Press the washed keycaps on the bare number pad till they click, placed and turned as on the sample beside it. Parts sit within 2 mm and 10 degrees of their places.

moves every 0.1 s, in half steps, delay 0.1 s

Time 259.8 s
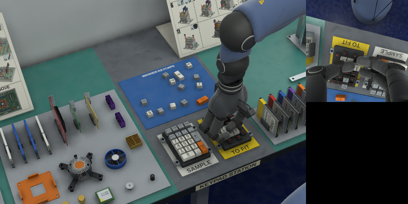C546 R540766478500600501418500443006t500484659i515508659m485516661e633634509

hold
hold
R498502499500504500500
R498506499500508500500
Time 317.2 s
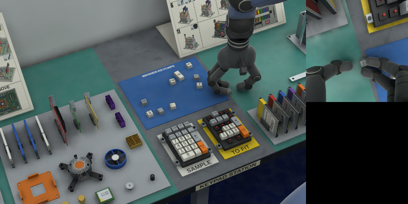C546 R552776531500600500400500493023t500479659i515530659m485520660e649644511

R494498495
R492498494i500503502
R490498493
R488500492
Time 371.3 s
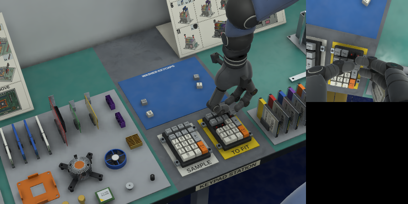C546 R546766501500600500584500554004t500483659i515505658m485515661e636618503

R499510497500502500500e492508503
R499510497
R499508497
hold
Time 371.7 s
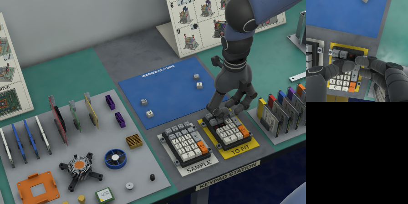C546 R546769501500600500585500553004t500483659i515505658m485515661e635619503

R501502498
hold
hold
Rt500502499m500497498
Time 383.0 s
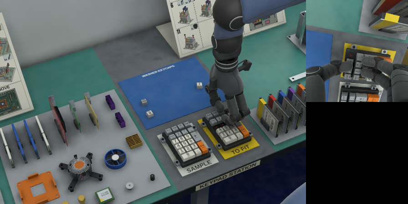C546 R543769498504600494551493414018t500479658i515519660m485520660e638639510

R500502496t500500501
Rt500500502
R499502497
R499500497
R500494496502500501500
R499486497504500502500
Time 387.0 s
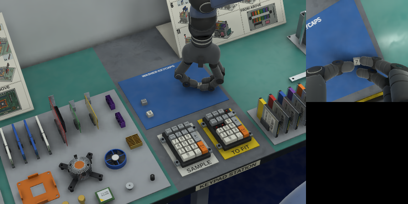C546 R528775535500600500600500491007t500483659i515515660m485509659e619635508

R499490497t500503498i500496497m500498499
R497480496t500504498i500495497m500497499
R497470496
R500466491
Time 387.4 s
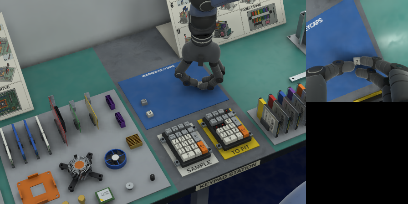C546 R527772535500600500600500491005t500483659i515515661m485506659e620633508

R502466479500496500500
R505468458500492500500
R511472436500486500500
R515482416500482500500e517476493
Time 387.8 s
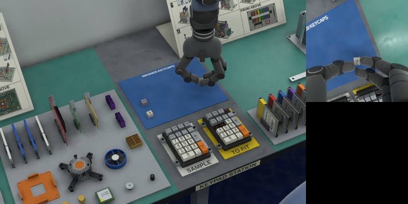C546 R528766530500600500600500494004t500483659i515515661m485505659e623629507

R517490402500478500500e512478493
R518496395498476499500e512484495
R519502393498476499500
R517504397498478499500
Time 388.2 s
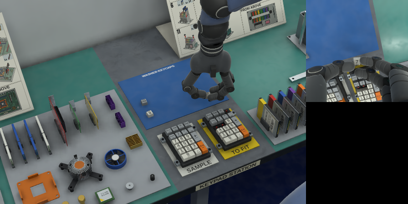C546 R533764510500600501600500510004t500483659i515515661m485505659e627623505

R515504405498480499500
R510502425498484499500
R506500452498490499500e495496497
R503500475498494499500
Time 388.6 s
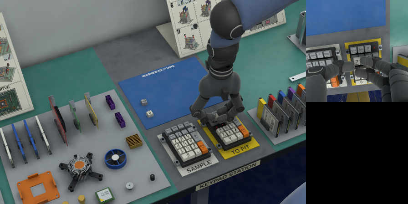C546 R537765490500600501597500525004t500483659i515515661m485505659e627622504

hold
hold
R499498497
hold
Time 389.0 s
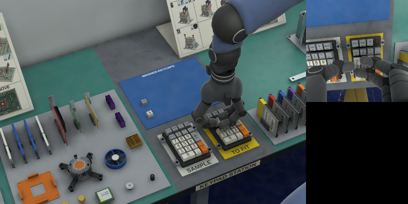C546 R537766487500600500596500528004t500483659i515515661m485505659e627621504

hold
R497502496500496500500
R497508496500492500500
R499512497
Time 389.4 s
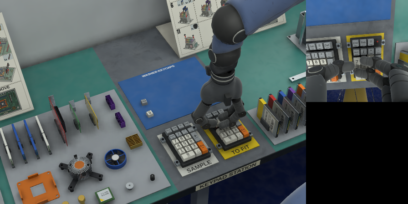C546 R537766487500600500596500529004t500483659i515515661m485505659e627621504

R499510497
R501508498
R501506498
hold
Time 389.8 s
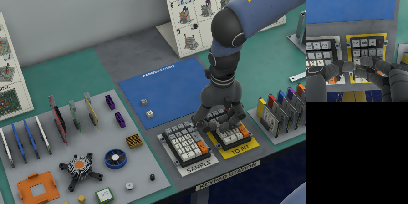C546 R537769487500600500595500531005t500483659i515515660m485505659e626623505

R499502497
hold
hold
R498498499t500503498i500496498
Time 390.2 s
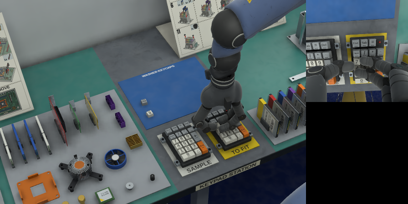C546 R537769487500600500595500531004t500483659i515515660m485505658e626623505

Rt500501499i500499499
R499498497t500499500i500501500m500501500
R499496497t500497500i500502500m500502500
R498494499t500496500i500504500m500504500
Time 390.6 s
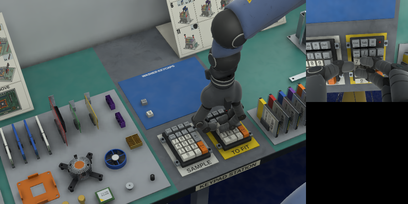C546 R537769487500600500595500531006t500482659i515516660m485506658e626623505

R498490499t500495500i500505500m500505500
R499486497t500497500i500506500m500512501
R499484497t500499500i500502500
Rm500508501
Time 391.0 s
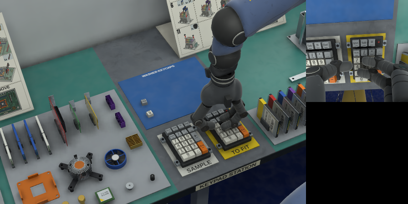C546 R537767487500600500595500531017t500478659i515521660m485514659e626622504

R497494496i500498500m500504501
R497498496i500499500
hold
R501498498501500498500
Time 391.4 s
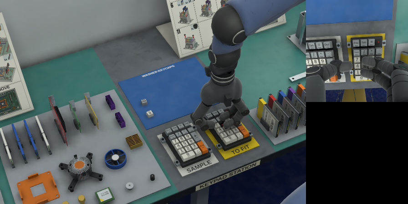C546 R537767487500600500595500531019t500478659i515520660m485519660e627622504

R513496511504500493500
R523498522504500487500
R515504514503500490500
R504510502
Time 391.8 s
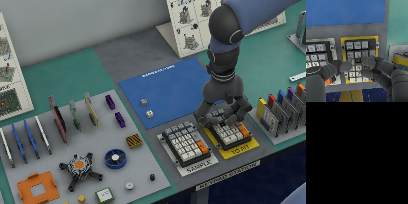C546 R541767490506600502595494531019t500478659i515520660m485519660e624620503

R499512497
R499510497
R499506497
R500504496501500498500
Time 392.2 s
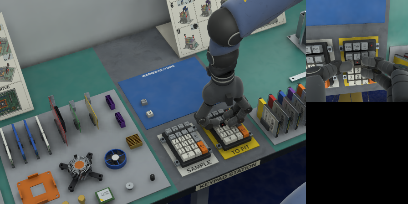C546 R540769490506600502595494531018t500479658i515520660m485519660e623622504

Rt500500501
hold
R501502498t500499502
R502492496500500500500
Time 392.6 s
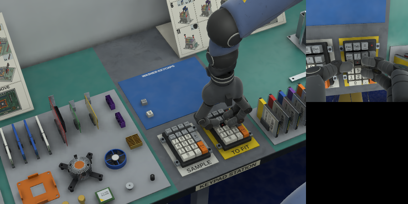C546 R540769490506600502595493531018t500479657i515520660m485519660e623622504

R499482497499500502500e513490497
R488476501499500506500e517488497
R474474507498500508500
R454482522497504505500t500500499
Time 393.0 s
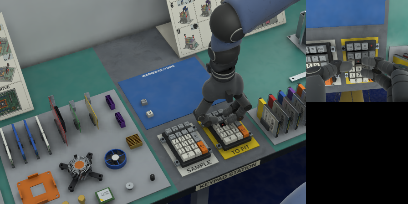C546 R539765491503600501595497531019t500478659i515520660m485519660e625620503

R436494535498506504500
R416500543499506502500
R405500549501508503500
R399502551502508501500e419524496
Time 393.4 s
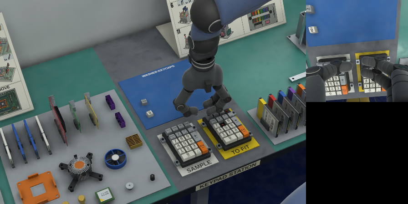C546 R523764499501600499596499527019t500478658i515520660m485519660e618622503

R401506552502508501500e412528493
R399512551502508501500e411536492
R400518549502508501500e410540489
R407522544504506502500e413542486
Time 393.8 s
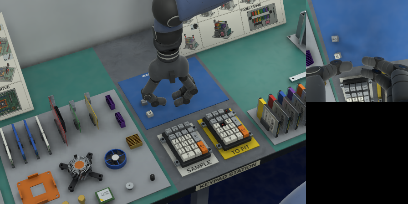C546 R498768512501600499598499520019t500478658i515520660m485519660e594630501

R420520536504506502500e427540486
R446514524
R469508514
R487502505
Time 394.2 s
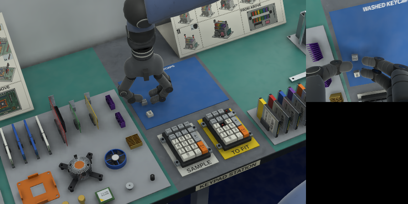C546 R486771518501600499599499517019t500478658i515520660m485519660e583635498

hold
R499498497502502501500
hold
hold
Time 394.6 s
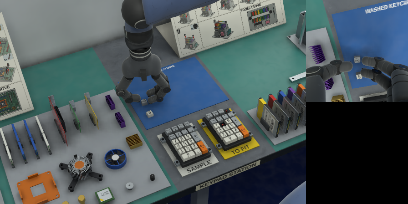C546 R485771518500600500599500516019t500478658i515520660m485519660e581636498

R501506498
R502514496
R502518496
R501514498
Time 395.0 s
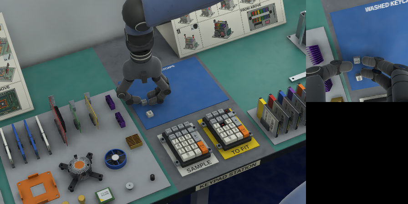C546 R485774518500600500599500516019t500478658i515520660m485519660e581637498

R499508497
hold
hold
hold
R498496499500498500500
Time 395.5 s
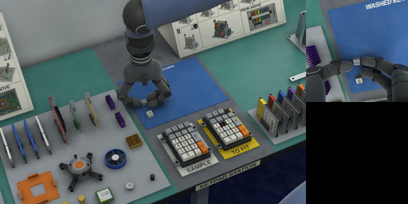C546 R485776518500600500599500516019t500478658i515520660m485519660e581639498

R498494499
hold
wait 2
Rt500505500i500495500m500495500
hold
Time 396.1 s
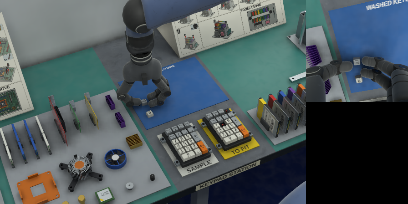C546 R485775518500600500599500517019t500478658i515520660m485519660e581639498

Ri500495500m500495500
Rt500504500i500495500m500495500
Rt500500501i500499500m500495500
Rt500498500m500495500
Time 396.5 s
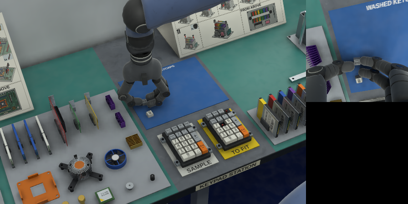C546 R485775518500600500599500517009t500483659i515516660m485514660e581639498

Ri500500499m500495500
Rt500502499i500498499m500500499
Rt500504498i500497499m500500499
Rt500504500i500497500m500498500
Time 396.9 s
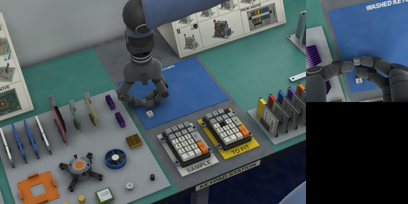C546 R485775518500600500599500517007t500482659i515515660m485509660e581639498

Rt500501499i500499499m500499500
R499494497t500503498i500497498m500498499
R499488497t500504498m500498499
R498480499t500504498i500496498
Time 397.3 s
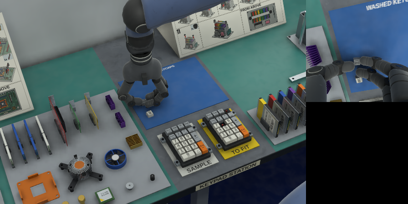C546 R485775518500600500599500517006t500483659i515515660m485508659e581638498

R496472498
R502466496500506500500i500495498m500499500
R511468492500516500500
R525472490500534500500
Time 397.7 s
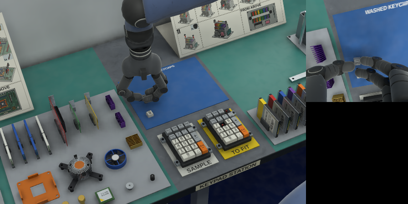C546 R485769518500600500599500513005t500484659i515516660m485506659e584634498

R538480490500556500500
R550486489500572500500
R558492486500584500500e563520526
R562496484498592499500e565522526
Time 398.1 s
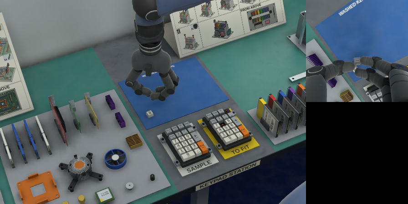C546 R493765516500600501597501476005t500484659i515516661m485506659e593636502

R561496481498592499500
R562496482501592498500
R562498482501594498500
R561498481498592499500
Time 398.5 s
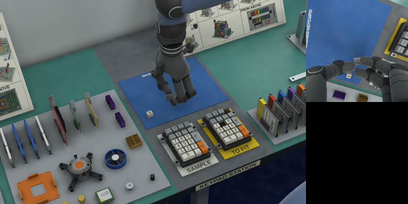C546 R509765512500600501550501413005t500484658i515516661m485506659e613642509

R561498481498592499500e566526515
R562498482498592499500e564524511
R562496482498594499500e564526509
R562498482499592497500e563526509
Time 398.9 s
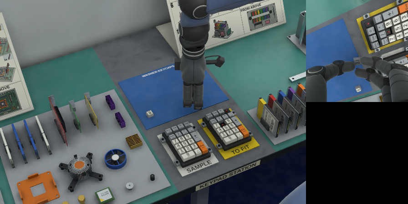C546 R521764509500600501490501401005t500484658i515516661m485506659e625646512

R562500482501592498500e562524506
R563500486500592500500e564520502
R556500490498586499500e552476494
R548500493498574499500e528430485
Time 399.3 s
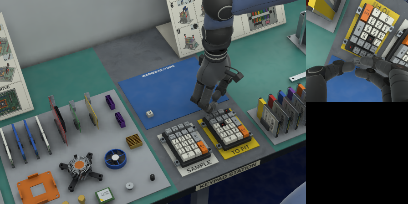C546 R537765506500600501421500438005t500484658i515516661m485506659e642648512

R535500493498554499500t500503499i500494497e512436484
R521502495500534500500e509470491
R510502498500516500500
hold
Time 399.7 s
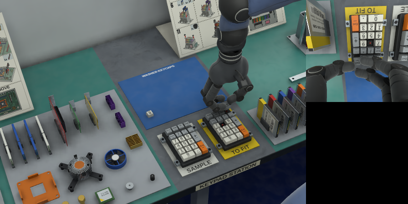C546 R544766506500600501405501470005t500483659i515515660m485506659e644639510

hold
R497496496
hold
hold
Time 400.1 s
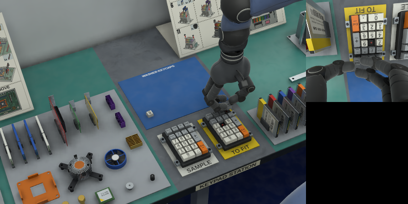C546 R544766506500600500404500471005t500483659i515515660m485506659e644639510

R496502498500496500500
R496506498500492500500
R496510498
R495510497
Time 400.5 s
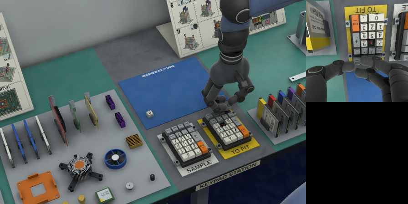C546 R544767506500600500405500468005t500483659i515515660m485506659e644639510

R495508497
R496506498
hold
hold
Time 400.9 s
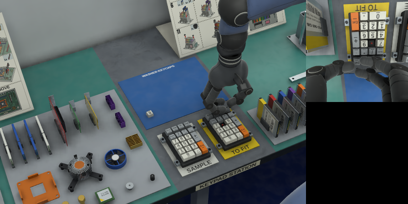C546 R543769506500600500405500467005t500483660i515515660m485506659e643641511

Ri500496499m500499500
R498498499t500501500i500499500m500499500
Rt500499500i500501500m500501500
R500496500t500497500i500502500m500503500
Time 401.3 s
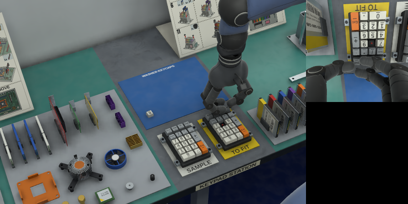C546 R543769506500600500405500467005t500483660i515515660m485505659e643641511

R499494497t500496500i500504500m500505500
R498492495t500494499i500507500m500511500
R498488495t500498499i500503500m500511501
R499486497m500509501
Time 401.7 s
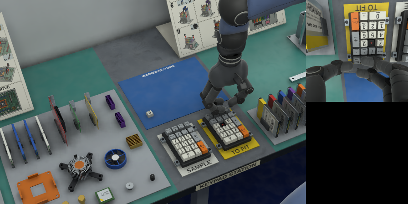C546 R543768506500600500405500467013t500479660i515518660m485510659e643640511

R501490498m500505501
hold
hold
hold
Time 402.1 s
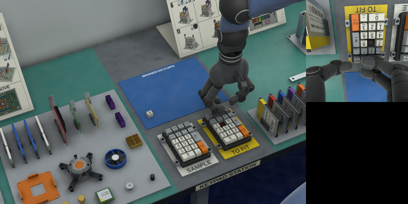C546 R543767506500600500405500467019t500478659i515520660m485519660e644640510

R485496486499500506500
R474498476496500513500
R482502482
R495506493
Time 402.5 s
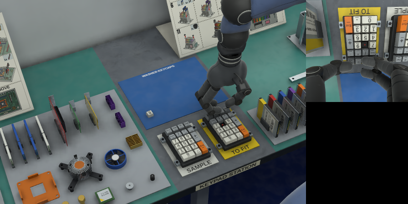C546 R540767503495600498406494467019t500478659i515520660m485519660e645641511

R496510498
R498510499
R498504499
hold
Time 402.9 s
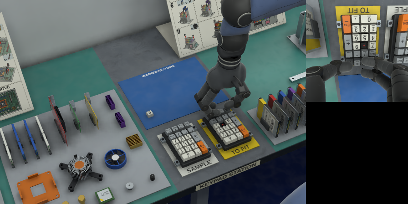C546 R540769503494600498406494468018t500479658i515520660m485519660e645643511

Rt500500501
hold
R499500497
R499492497e499492497
R496482498501500498500e491484496
R483476498503500495500
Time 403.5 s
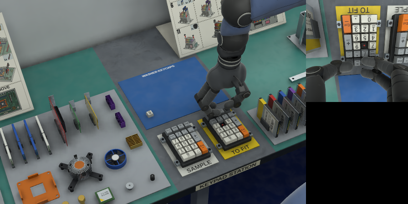C546 R540768503495600498406494468018t500479658i515520660m485519660e645642511

R469476500502500492500
R443484503502500492500
R420496508503502495500
R399506510e394510497
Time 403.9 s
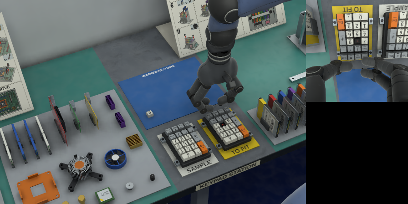C546 R533764504499600499405499468018t500479659i515520660m485519660e634639510

R386510513e387514494
R379514514e385522490
R384516514502502501500e389526486
R396518511
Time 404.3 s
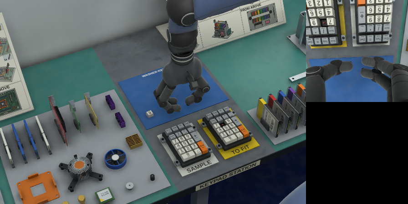C546 R509767507501600499405501468018t500479659i515520660m485519660e610641508

R413518509
R440516504
R465508503502502501500
R484502501
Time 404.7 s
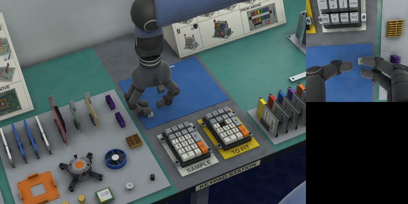C546 R489772509501600500405501469018t500479659i515520660m485519660e590647504

hold
hold
hold
R499504497502498501500
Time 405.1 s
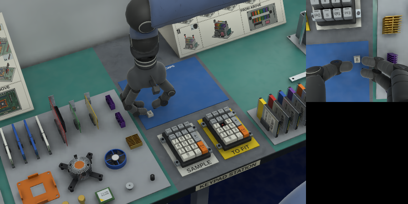C546 R487772509501600500405501470018t500479659i515520660m485519660e589647504

R498510499
R499514497500498500500
R498514495
hold
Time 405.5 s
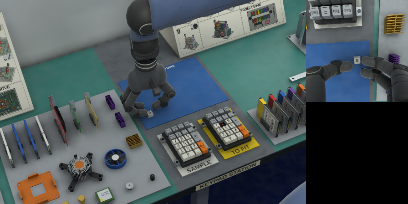C546 R487775509501600500405501469018t500479659i515520660m485519660e589649504

R499500497
hold
hold
Rt500504500i500496500m500496500
Rt500505500
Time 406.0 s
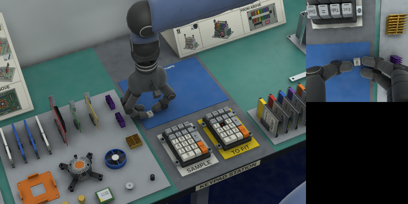C546 R487775509500600500405501469018t500479659i515520660m485519660e589650504

Rt500505500i500495500m500496500
Rt500504500i500495500m500495500
Rt500500499i500499500
Rt500499500i500501500m500495501
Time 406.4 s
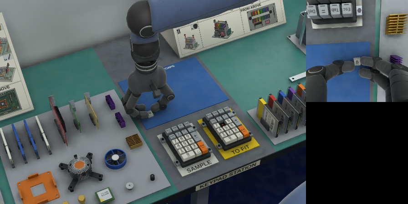C546 R487775509500600500405500469010t500483659i515516660m485515660e589650504

Ri500500499m500495500
Rt500499500m500495500
Rt500502499i500498499m500500499
Rt500504498i500497499m500500499
